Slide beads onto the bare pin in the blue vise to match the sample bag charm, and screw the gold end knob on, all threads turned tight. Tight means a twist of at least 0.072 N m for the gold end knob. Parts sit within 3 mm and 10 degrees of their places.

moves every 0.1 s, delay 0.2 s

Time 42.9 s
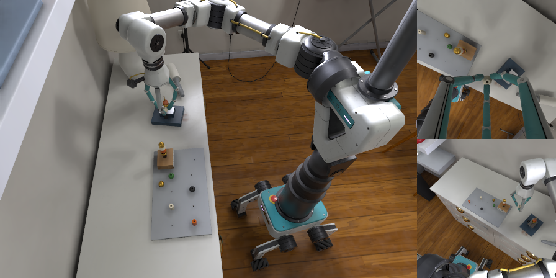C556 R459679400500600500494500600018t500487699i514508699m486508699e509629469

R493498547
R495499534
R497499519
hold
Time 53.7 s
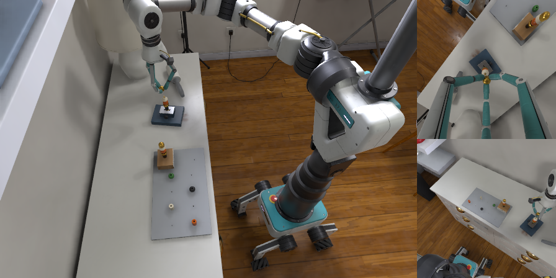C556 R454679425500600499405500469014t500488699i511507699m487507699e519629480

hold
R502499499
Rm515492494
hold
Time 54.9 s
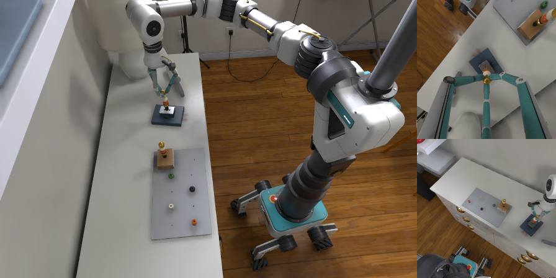C556 R454686425500600500405500467014t500488699i511507699m488507699e521631481

R501507499
hold
hold
hold
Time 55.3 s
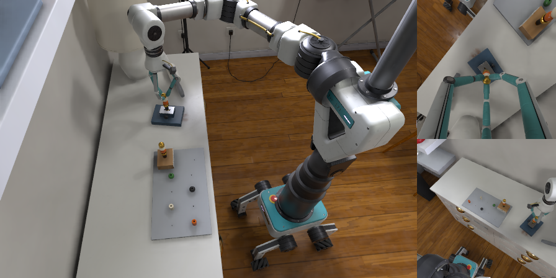C556 R454690425500600500405500467014t500488699i511507699m487507699e521633482

R501500499500522500500t499511496m516490493
R501500498500545500500t499511496i487493495
R501499498500562500500t499511496e500498500
R501499498500566500500t499511497
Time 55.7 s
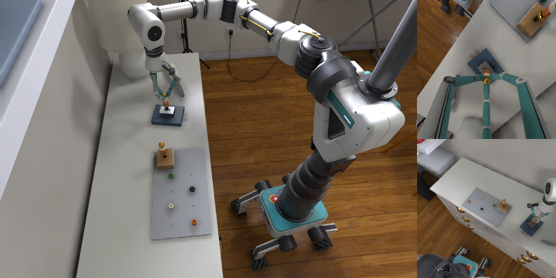C556 R454690425500600499402500480014t500488699i511506699m488507699e521633482

R501499499500567500500t499511497
R501499499500567500500
R500499499500567500500
R500499499500567500500
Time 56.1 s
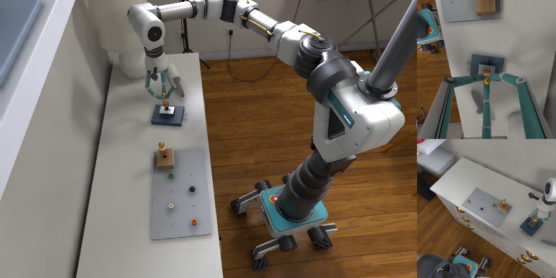C556 R454690425500600499417500556014t500488699i511506699m488508699e521632482

R501499500500567500500
R501499500500567500500e500498500
R501499500501567500500
R501499500501567500500
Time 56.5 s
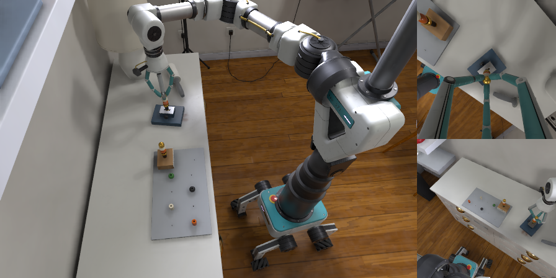C556 R454690425500600499484501599014t500488699i512506699m488508699e521633482

R501499500500567500500t499511496i486495495m516489493
R502499500500567500500
R502499500500567500500
R502499500501567500500
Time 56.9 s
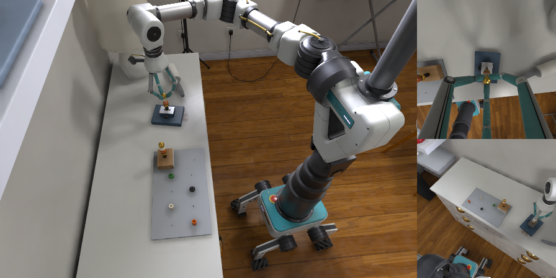C556 R454690425500600500561500579014t500488699i512506699m488507699e521632482

R502499500501567500500e500498500
R502499500500567500500
R503499500500567500500
R503499500500567500500
